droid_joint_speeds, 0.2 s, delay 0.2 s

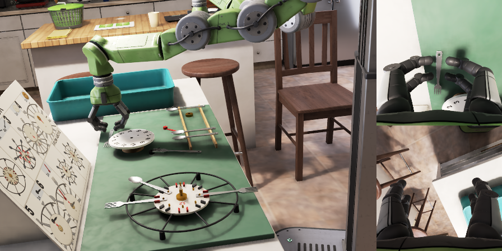R joints 32 18 65 36 105 165 -17, 517 -466 984, 0 0 -100, 0 100 0, 126, tips 18 -74 147, 18 74 147, -18 74 147, -18 -74 147. L joints -2 54 18 16 33 -105 51, 693 173 847, 0 0 -100, -96 -27 0, 21, tips 18 18 131, 18 -18 131, -18 -18 131, -18 19 131. Torso joints 684. Base. Camera 114 1389 1362, 24 -90 -37, -97 -23 -8

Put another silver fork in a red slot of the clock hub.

[0.00, 0.01, -0.01, 0.00, 0.00, 0.00, 0.00, 0.00, 0.000, 0.000, 0.000, 0.000, 0.000, 0.000, 0.000, 0.000, 0.000, 0.000, 0.000, 0.000, 0.07, -0.16, 0.15, 0.06, 0.03, -0.05, -0.08, 0.83, 0.000, 0.000, 0.000, 0.000, 0.000, 0.000, 0.000, 0.000, 0.000, 0.000, 0.000, 0.000, 0.000, 0.000, 0.000, 0.00]
